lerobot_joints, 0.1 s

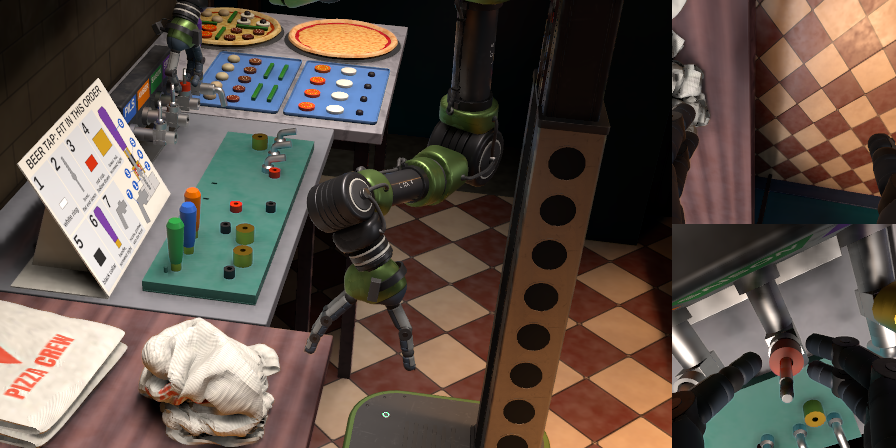R joints 19 45 40 39 -86 86, 698 -362 133, 0 -1 -100, -31 -95 1, 35, tips 0 -27 145, 12 25 146, -12 25 146. L joints 60 -13 115 -36 -110 -66, 183 516 103, 10 17 -98, -100 -1 -10, 126, tips 0 75 145, 12 -74 147, -12 -74 147. Torso joints 749. Base. Camera 107 1697 994, 9 -86 -50, -99 -14 6
{"right_j1.pos": 19.1, "right_j2.pos": 44.9, "right_j3.pos": 39.6, "right_j4.pos": 39.4, "right_j5.pos": -86.2, "right_j6.pos": 85.8, "right_grip.pos": 28, "right_thumb_x.pos": 0.0, "right_thumb_y.pos": -27.0, "right_thumb_z.pos": 145.5, "right_index_x.pos": 11.5, "right_index_y.pos": 25.5, "right_index_z.pos": 146.4, "right_middle_x.pos": -11.5, "right_middle_y.pos": 25.4, "right_middle_z.pos": 146.5, "left_j1.pos": 59.9, "left_j2.pos": -12.5, "left_j3.pos": 114.8, "left_j4.pos": -35.9, "left_j5.pos": -110.2, "left_j6.pos": -65.8, "left_grip.pos": 100, "left_thumb_x.pos": 0.0, "left_thumb_y.pos": 75.2, "left_thumb_z.pos": 145.4, "left_index_x.pos": 11.5, "left_index_y.pos": -74.1, "left_index_z.pos": 146.5, "left_middle_x.pos": -11.5, "left_middle_y.pos": -74.1, "left_middle_z.pos": 146.5, "t1.pos": 748.6, "forward.pos": 0.0, "left.pos": 0.0, "turn_left.pos": 0.0}

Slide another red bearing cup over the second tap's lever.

{"right_j1.pos": 19.1, "right_j2.pos": 43.8, "right_j3.pos": 41.7, "right_j4.pos": 39.4, "right_j5.pos": -87.0, "right_j6.pos": 86.4, "right_grip.pos": 28, "right_thumb_x.pos": 0.0, "right_thumb_y.pos": -26.3, "right_thumb_z.pos": 145.4, "right_index_x.pos": 11.5, "right_index_y.pos": 25.6, "right_index_z.pos": 146.4, "right_middle_x.pos": -11.5, "right_middle_y.pos": 26.3, "right_middle_z.pos": 146.5, "left_j1.pos": 59.9, "left_j2.pos": -12.6, "left_j3.pos": 114.8, "left_j4.pos": -35.9, "left_j5.pos": -110.2, "left_j6.pos": -65.8, "left_grip.pos": 100, "left_thumb_x.pos": 0.0, "left_thumb_y.pos": 75.2, "left_thumb_z.pos": 145.4, "left_index_x.pos": 11.5, "left_index_y.pos": -74.1, "left_index_z.pos": 146.5, "left_middle_x.pos": -11.5, "left_middle_y.pos": -74.1, "left_middle_z.pos": 146.5, "t1.pos": 748.5, "forward.pos": 0.0, "left.pos": 0.0, "turn_left.pos": 0.0}
